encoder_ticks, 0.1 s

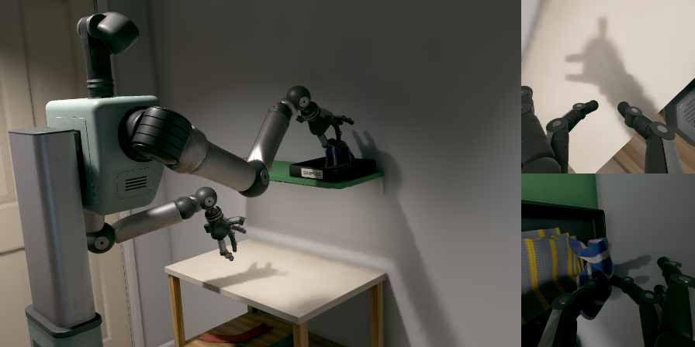R joints 57 -8 -18 74 44 -83 -27, 821 -114 471, 75 0 -66, 66 3 75, 0, tips 0 -9 144, 23 78 145, 0 8 145, -23 78 145. L joints 4 7 -18 106 0 -84 50, 551 151 98, 40 0 -92, -79 -51 -34, 28, tips 0 23 145, 23 -102 129, 0 -22 146, -23 -103 129. Torso joints 847. Base. Camera -576 -1282 701, 66 73 -18, 74 -67 -6
2702,1955,1843,2890,2551,1104,1746,0,0,-9,144,23,78,145,0,8,145,-23,78,145,2088,2125,1846,3251,2044,1088,2617,28,0,23,145,23,-102,129,0,-22,146,-23,-103,129,847,0,0,2048

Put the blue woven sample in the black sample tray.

2703,1960,1837,2893,2556,1093,1746,0,0,9,134,23,78,145,0,-19,128,-23,78,145,2088,2125,1846,3251,2044,1088,2617,28,0,24,144,23,-102,129,0,-23,146,-23,-102,129,847,0,0,2048
